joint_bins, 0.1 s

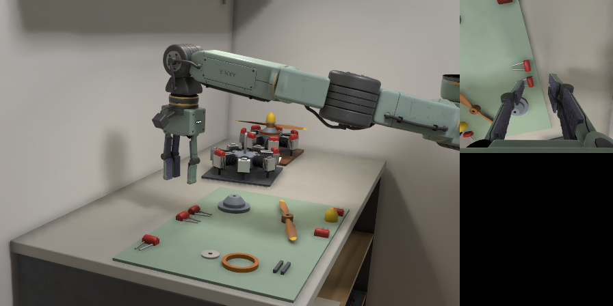R joints -59 101 88 72 79 95 -89, 793 238 102, 0 -1 -100, 97 -24 0, 45. Torso joints 617. Base. Camera 260 1296 442, 36 -90 -24, -92 -38 5

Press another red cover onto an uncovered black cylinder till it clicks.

124 127 129 119 130 127 136 96 128 128 128 128
